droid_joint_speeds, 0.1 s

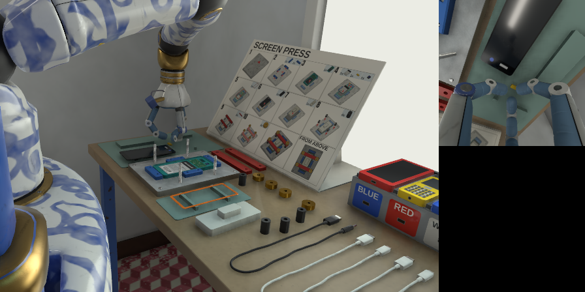R joints -106 -73 -116 82 -67 69 -15, 488 -337 19, -1 1 -100, 97 25 0, 17, tips 0 -16 133, 15 8 133, -14 8 133. Torso joints 527. Base. Camera -441 -117 359, 88 -33 -35, -33 -94 6

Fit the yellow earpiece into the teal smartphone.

[0.00, 0.05, -0.04, 0.03, 0.02, -0.08, 0.44, 0.88, 0.000, 0.000, 0.000, 0.000, 0.000, 0.000, 0.000, 0.000, 0.000, 0.001, 0.000, 0.000, 0.00]
